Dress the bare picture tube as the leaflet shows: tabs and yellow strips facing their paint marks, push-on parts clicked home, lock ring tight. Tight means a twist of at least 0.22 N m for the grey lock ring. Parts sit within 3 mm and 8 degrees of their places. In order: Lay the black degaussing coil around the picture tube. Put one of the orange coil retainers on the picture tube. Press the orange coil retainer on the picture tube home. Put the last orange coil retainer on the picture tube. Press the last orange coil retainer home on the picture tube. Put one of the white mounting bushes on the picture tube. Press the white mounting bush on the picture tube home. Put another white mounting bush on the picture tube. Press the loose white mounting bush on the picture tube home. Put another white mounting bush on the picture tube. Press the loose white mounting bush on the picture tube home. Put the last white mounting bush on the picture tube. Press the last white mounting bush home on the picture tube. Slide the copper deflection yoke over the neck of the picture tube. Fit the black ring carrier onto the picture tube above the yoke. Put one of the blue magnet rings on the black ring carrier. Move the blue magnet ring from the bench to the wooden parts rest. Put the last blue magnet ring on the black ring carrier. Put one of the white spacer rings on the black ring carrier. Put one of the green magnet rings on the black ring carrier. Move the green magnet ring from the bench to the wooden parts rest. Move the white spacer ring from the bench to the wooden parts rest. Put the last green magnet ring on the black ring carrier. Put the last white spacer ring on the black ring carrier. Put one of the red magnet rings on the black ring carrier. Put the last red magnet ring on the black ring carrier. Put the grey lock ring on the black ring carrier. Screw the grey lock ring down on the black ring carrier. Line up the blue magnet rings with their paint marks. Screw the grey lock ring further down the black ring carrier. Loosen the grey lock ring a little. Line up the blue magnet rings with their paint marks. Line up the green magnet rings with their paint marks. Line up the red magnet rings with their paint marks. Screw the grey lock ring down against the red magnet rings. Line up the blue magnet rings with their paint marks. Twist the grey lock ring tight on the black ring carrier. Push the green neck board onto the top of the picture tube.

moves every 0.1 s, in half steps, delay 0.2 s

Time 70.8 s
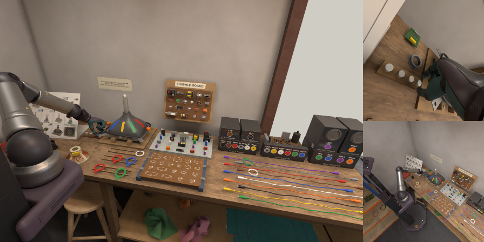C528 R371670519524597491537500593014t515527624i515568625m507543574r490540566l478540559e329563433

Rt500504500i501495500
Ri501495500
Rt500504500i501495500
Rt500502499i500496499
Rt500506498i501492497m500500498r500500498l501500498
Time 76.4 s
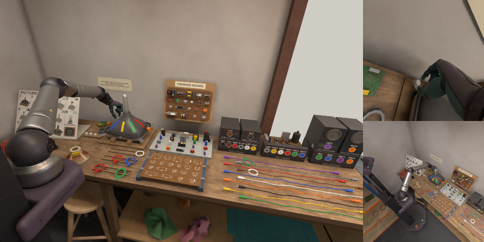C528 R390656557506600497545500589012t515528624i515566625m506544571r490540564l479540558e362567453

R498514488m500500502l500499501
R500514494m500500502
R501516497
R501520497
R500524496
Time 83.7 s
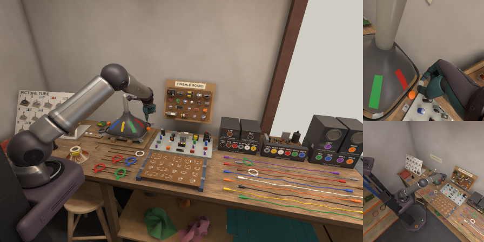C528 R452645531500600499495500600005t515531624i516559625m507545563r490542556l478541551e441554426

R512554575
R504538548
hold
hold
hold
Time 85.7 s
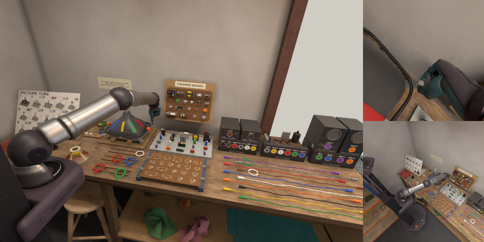C528 R455659547499600500494500600005t515531624i516559625m507545563r490542556l478541551e438577440

hold
hold
hold
R497492497
R499480496
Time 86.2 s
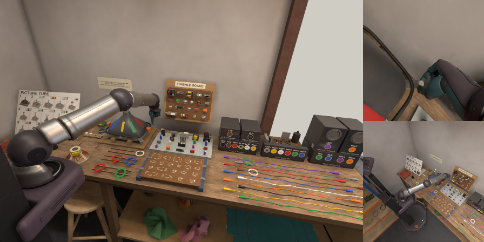C528 R456660547499600500494500600005t515531624i516558625m507545563r490542556l478541551e438578440

R499478498
Rt501511497i501492498
hold
hold
hold
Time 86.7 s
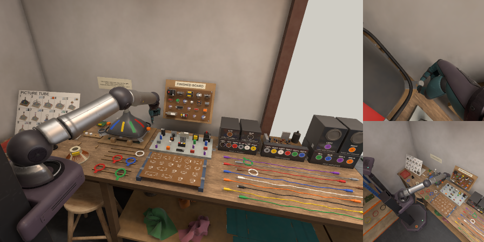C528 R455657547499600500494500600005t515532624i516560626m507545563r490542556l478541551e437576439

R498504494503500501500
R498510494505500502500
R498514494505500502500
R499514496
R499512496
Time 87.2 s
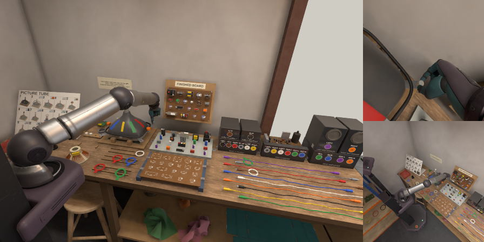C528 R455658547498600501494498600005t515532624i515560626m507545563r490542556l478541551e439576439

hold
R499504498
R499500498
hold
hold
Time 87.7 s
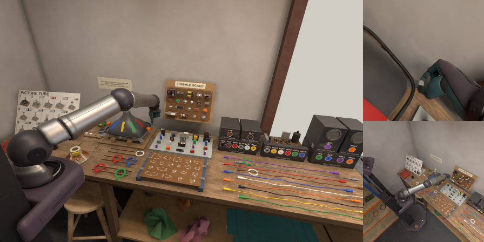C528 R455660547498600502494498600005t515532624i515560626m507545563r490542556l478541551e439577438

R499498498t501507498i501493497
R499500498t500502499i500498499
Rt500499500i500501500
R499496498t500497500i499503500
R499488498t500495500i499505500
R499480498t500494500i499507500m500499505r500500503l500499502
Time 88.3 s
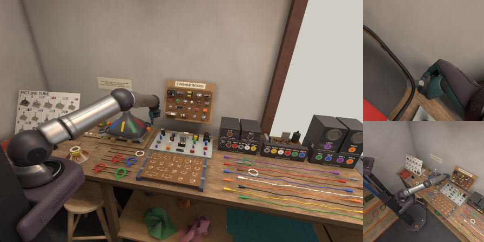C528 R455660547498600502494498600007t515531624i515561626m507545563r490542556l478541551e439578438

R500472496499500498500t500498500i500504500m500499504r500499504l500498505
R501470491m500499508r500500505l500499504
R501478480497500497500m500500505r500500504
R504490471496500495500r500500504l500500502
R506500470i500499500m500500502r500500502
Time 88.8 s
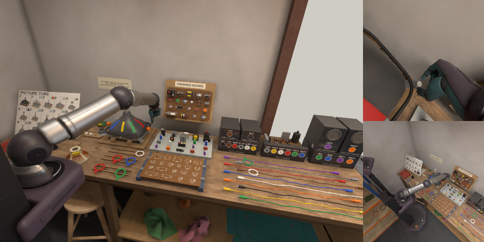C528 R455657546498600502494498600014t515527624i515567626m507544569r490542561l478540555e439574437

R504508473m499500502r500500502
R502512482l501500502
R500516489m500500502
R500516496m500500502r500499501
R499518496l500500501
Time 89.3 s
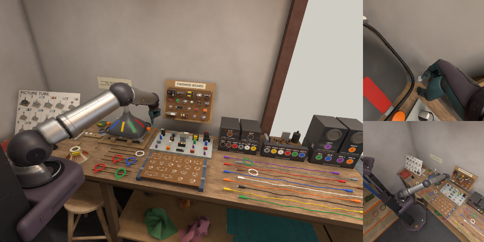C528 R456657541500600500494500600013t515527624i515567626m506544572r490542564l478540558e440571435

R499522496r500499501l500499501
R499526496r500499501
hold
R498526494i499502500
hold
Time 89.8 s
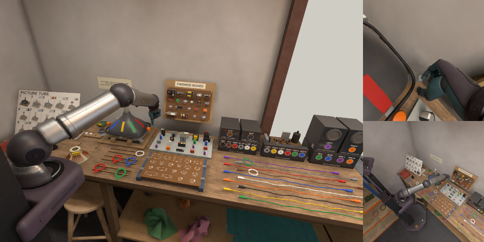C528 R456658542500600502494498600012t515527624i516564625m506544574r490540566l479539560e441572435

Ri499504501
hold
Ri499505502
hold
R499526492i499506502
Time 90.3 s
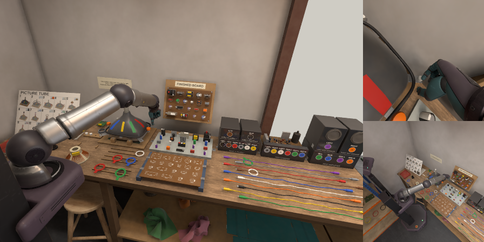C528 R456658542500600502494498600012t515527624i515564624m506544574r490540566l479539560e441572435

R499530492i499506502
R499532492i499507502
R499534492
hold
Ri498508502
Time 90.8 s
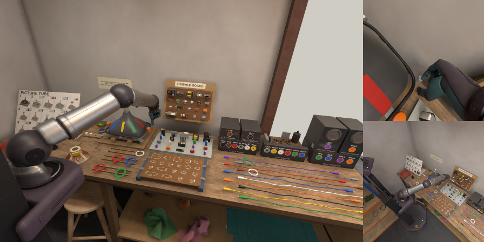C528 R456658542500600503494497600012t515527624i516564624m506544574r490540566l479539560e441572435

Ri498509502
Ri498510503
hold
Ri498511503
R499532492
R499510492i498512502
R498486488i498513502
R491462471
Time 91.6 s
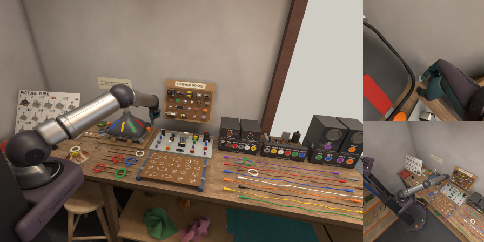C528 R456658542500600503494497600012t515527624i515564625m506544574r490540566l479539560e441572435

R483442451t500499500i499511501
R470426424i500498499
R459428400500498500500i501493498
R446436383i501492498
R437446374498496501500
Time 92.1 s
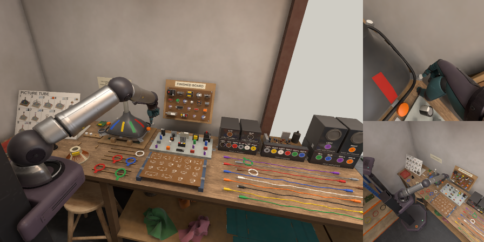C528 R453650534500600500494500600017t515526624i514574627m506544574r490540566l479539560e441556427

R423454373
R413462375498496501500
R400472386i500499500
R390482399500496500500
R375492420
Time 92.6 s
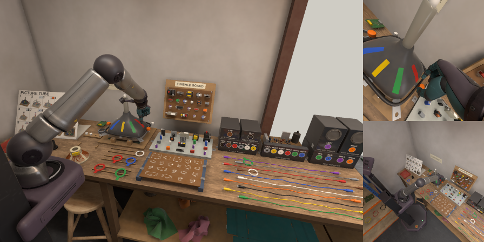C528 R439640510500600500492500600015t515526624i515568625m506544574r490540566l479539560e436535410

R367504440498496501500
R357516467498496501500
R352526489
R347534514
R344540530500498500500
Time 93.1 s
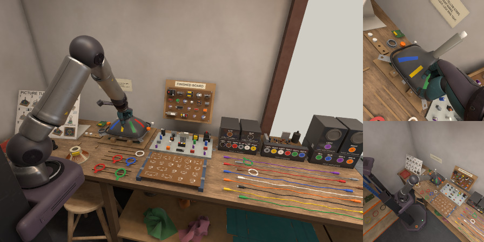C528 R414640498500600500490500599014t515526624i515568625m506544574r490540566l479539560e420524411

R344546545500496500500
R348550557
R353552563502496499500
R359552567502496499500
R368550568
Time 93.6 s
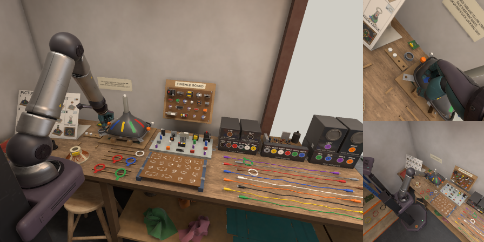C528 R384649506500600500488500599014t515526624i515568625m506544574r490540566l479539560e395527428

R381546565
R399540556500498500500
R421532545
R449520530
hold
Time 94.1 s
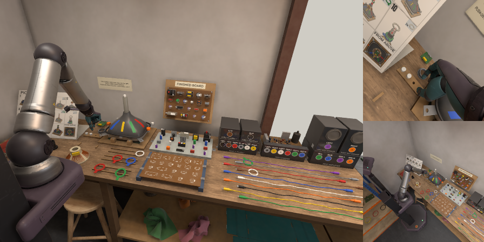C528 R360659519500600499486501599014t515526624i515568625m506544574r490540566l479539560e373538439

hold
hold
hold
hold
hold
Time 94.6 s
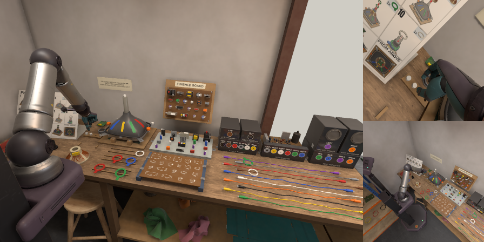C528 R355661523500600500486500599014t515526624i515568625m506544574r490540566l479539560e370540440

hold
R503500497
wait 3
R501514497
R501528497
R501540497
R501542497
R501536497503498501500
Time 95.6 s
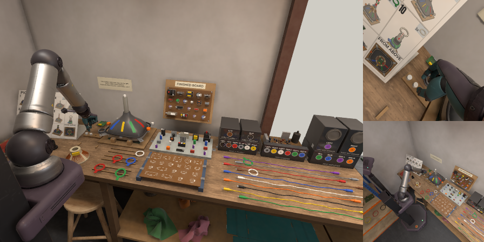C528 R355664522500600499486501599014t515526624i515568625m506544574r490540566l479539560e370543442

R501530497
R502522499
R502516499500500500500t500504500i500496500
R502512499
Ri500495500
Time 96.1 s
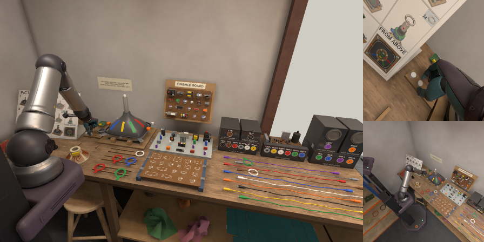C528 R355671522500600500485500599014t515527624i515567625m506544574r490540566l479539560e371547445

R501504497t500504500i500495500
Ri500495500
Rt500503500i500495500
Rt500501500i500497499
Rt500505498i501493497m500500498r500500498l500501499
